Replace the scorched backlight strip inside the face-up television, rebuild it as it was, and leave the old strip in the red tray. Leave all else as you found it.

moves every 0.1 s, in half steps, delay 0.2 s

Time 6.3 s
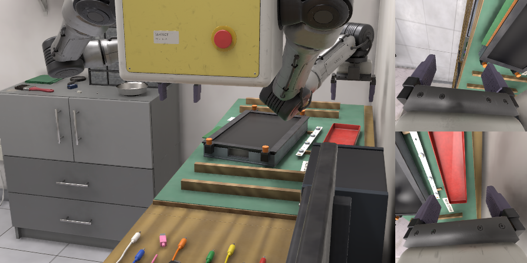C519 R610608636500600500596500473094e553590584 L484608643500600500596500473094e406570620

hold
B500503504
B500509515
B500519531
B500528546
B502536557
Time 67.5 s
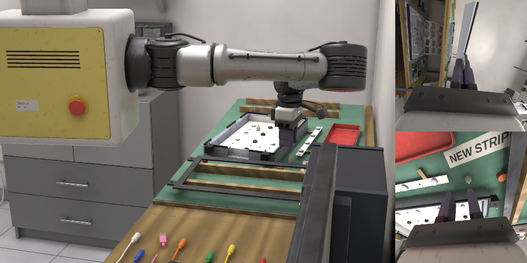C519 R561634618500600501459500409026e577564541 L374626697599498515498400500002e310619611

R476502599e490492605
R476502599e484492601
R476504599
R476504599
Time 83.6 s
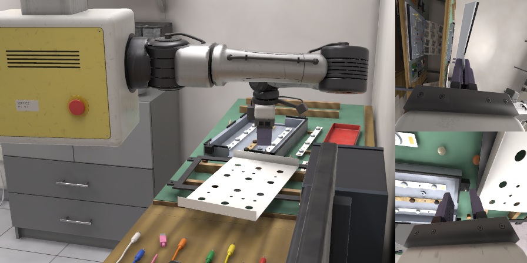C519 R543630607500600500490500400034e576564533 L374626697599498515498400500002e310619611

R502506552500462500500
R502506552500462500500
R502506552502464500500
R502506552502464500500
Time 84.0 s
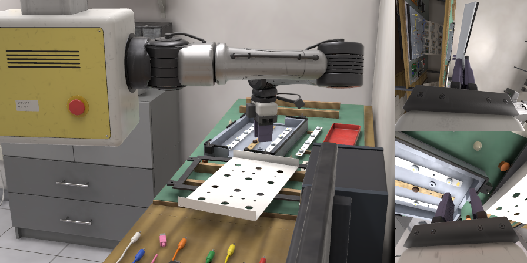C519 R544631619500600500519500402034e577564546 L374626697599498515498400500002e310619611

R502506552500462500500e498494554
R500508552500462500500
R502506554502462500500
R502508552500462500500
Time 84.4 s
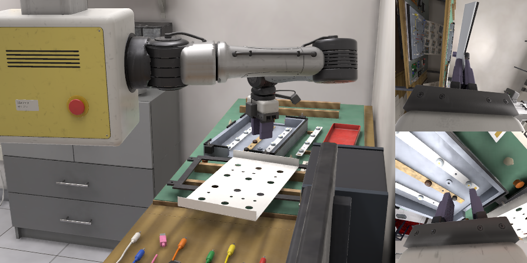C519 R544633630499600500546500411034e577564557 L374626697599498515498400500002e310619611

R502506552500462500500
R500508552502462500500
R500508554502462500500
R502508552500464500500e486496553
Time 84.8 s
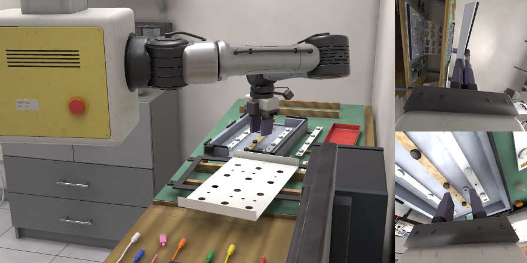C519 R545634641499600500569500427034e575564568 L374626697599498515498400500002e310619611

R502508550500464500500
R502508548502466498500
R502508536502474498500
R501506522500484500500
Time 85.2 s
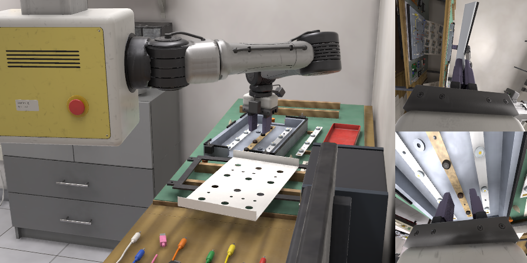C519 R545636652499600500586501449034e572564578 L374626698599498515498400500002e310619611

R500502510
R500500504500498500500
R500500500
hold
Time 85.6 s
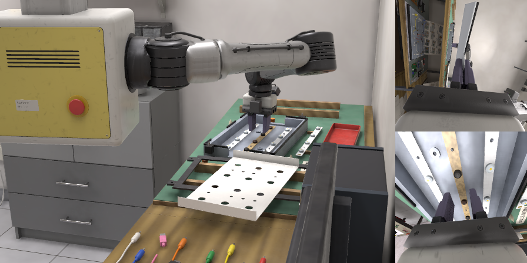C519 R545637656500600500591500458034e570564583 L374626697599498515498400500002e310619611

hold
R500504500
R500510500
R500518500
R500524502
R500528502
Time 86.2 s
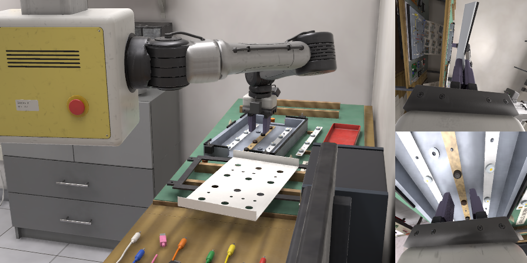C519 R545638656500600500591500458034e570565583 L374626697599498515498400500002e310619611

R500528500500500500473
R500520500
R500514500
hold
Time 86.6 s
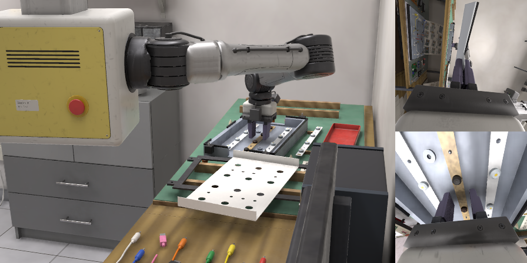C519 R545644656500600500591500458034e570567584 L374626698599498515498400500002e310619611

hold
hold
R500500502500500500492
R500500502500500500492
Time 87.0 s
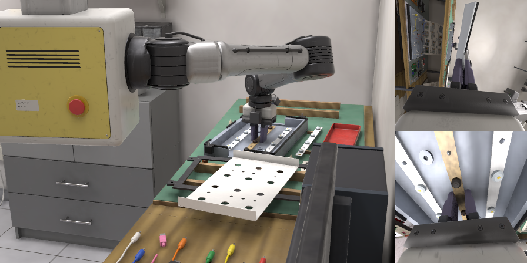C519 R545646656500600500591500458017e570568585 L374626697599498515498400500002e310619611

R500500502500500498500
R500500502498500496500
R500500502496500492500
R500498500493500486500
R500498500493500484500
R500500500495500488500
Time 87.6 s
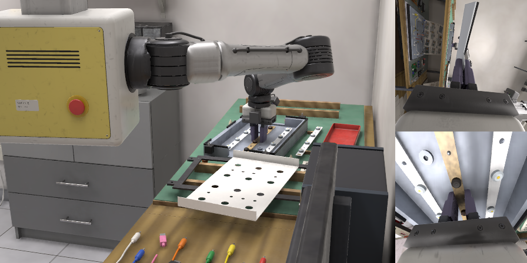C519 R545645656502600499591498458017e569568586 L374626697599498515498400500002e310619611

R500500500498500492500
hold
hold
R498500502500500502500
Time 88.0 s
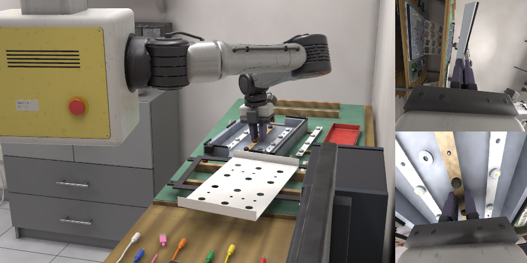C519 R545645656510599496590489458017e568567588 L374626697599498515498400500002e310619611

R498498502500500504500
R500494500504500508500
R500490500507500512500e507490486
R500482500505500512500e507490484
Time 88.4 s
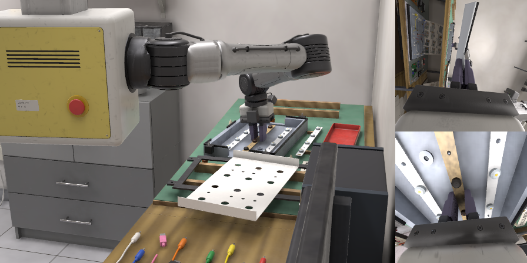C519 R545645656509600496590490458017e568567588 L374626697599498515498400500002e310619611

R500472502504500510500e507492484
R500464500
R500460500
R500464502
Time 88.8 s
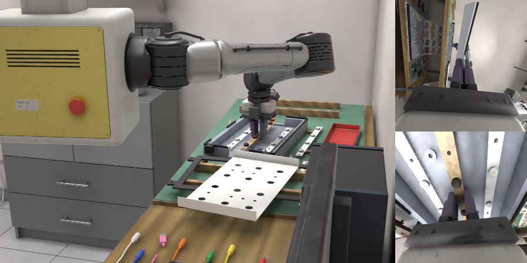C519 R545641656501600500591499458017e570565584 L374626697599498515498400500002e310619611

R500478502
R500490500
R500496500
hold
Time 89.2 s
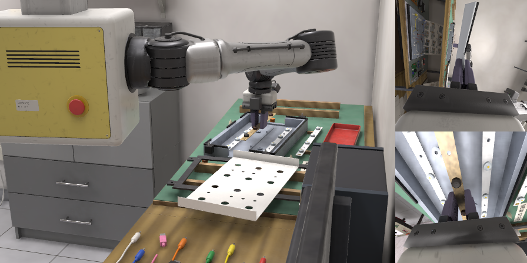C519 R545634656500600500591500458017e571563582 L374626698599498515498400500002e310619611

hold
R514498497
R532496493
R560494487500498500500
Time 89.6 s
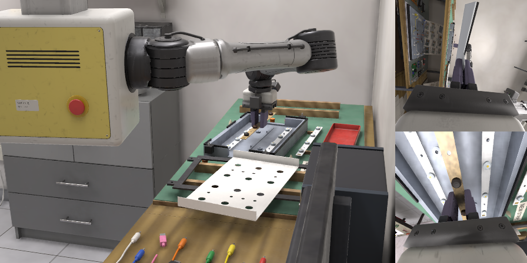C519 R545633656500600500591500458017e571563582 L374626698599498515498400500002e310619611

R581494483500496500500
R595496480
R599498478500498500500e511498468
R601504478500498500500e509494474
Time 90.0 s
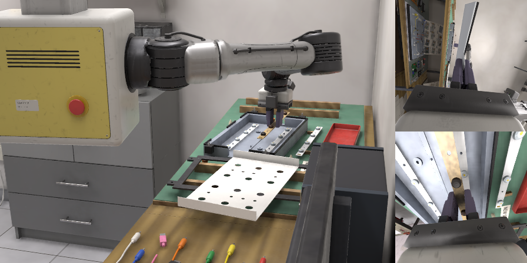C519 R559632653500600500591500460017e573563577 L374626697599498515498400500002e310619611

R601510480500496500500
R599516480
R597520478500498498500
R593524478500498498500
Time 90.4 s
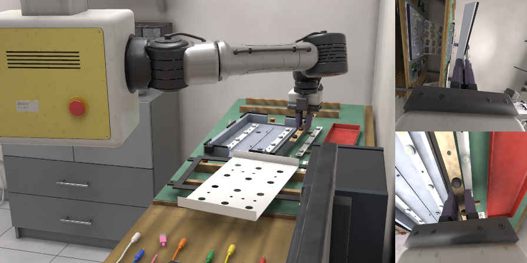C519 R581634648499600500592501462017e574563571 L374626697599498515498400500002e310619611

R587524482502498500500
R566520487502498500500
R542514492
R518508497
